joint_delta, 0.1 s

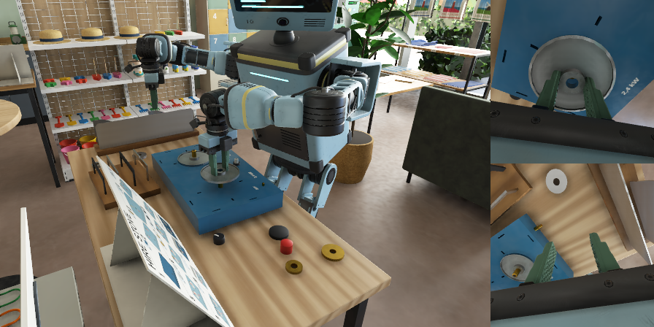R joints 115 84 -82 124 100 -102 76, 344 -401 215, 1 0 -100, -56 -83 -1, 50. L joints 112 23 -96 107 93 -85 -8, 418 59 125, 0 1 -100, -100 1 1, 34. Torso joints 477. Base. Camera 1009 751 614, -63 -62 -46, -70 71 0

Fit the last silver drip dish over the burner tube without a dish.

L499500498501496501502466 B500500500
